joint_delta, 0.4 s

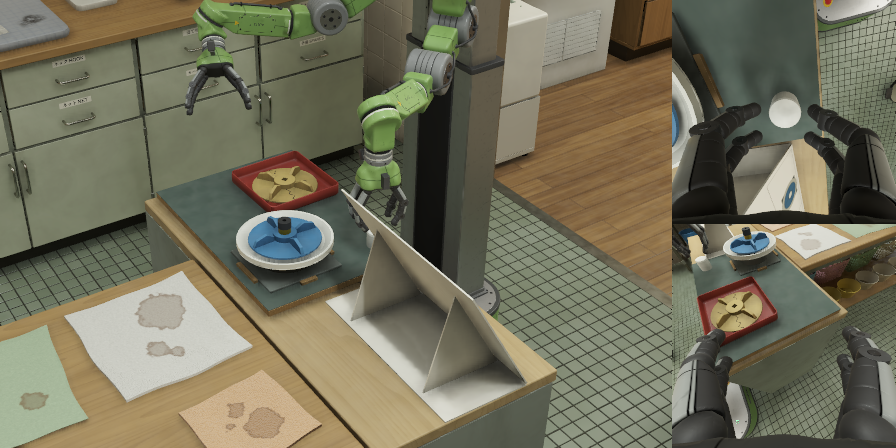R joints 21 -30 75 55 90 -112 51, 516 -146 156, 36 72 -59, 88 -47 -5, 126, tips 18 -74 147, 18 74 147, -18 74 147, -18 -74 147. L joints 32 -18 78 43 46 -128 0, 435 418 89, 0 0 -100, -97 24 0, 51, tips 18 34 147, 18 -34 147, -18 -34 147, -18 33 147. Torso joints 738. Base. Camera 1586 1968 1353, -47 -69 -55, -83 56 0

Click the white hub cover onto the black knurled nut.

R500500498499499503497500 L499509442508459566460488t500493499i500507500m500507500r500493500 T501 B500500500
